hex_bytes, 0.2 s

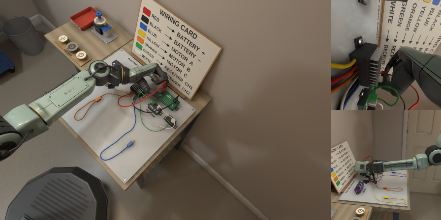R 60 671 412, 78 45 -43, 53 -13 84, 1, tips 20 41 129, 24 68 132, 8 54 76, -14 51 68. Base. Camera 717, 8 90 43, 100 -9 0

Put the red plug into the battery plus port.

7F78037FB800800800FAB7FE7E48017FB819800800800800800800800800800800
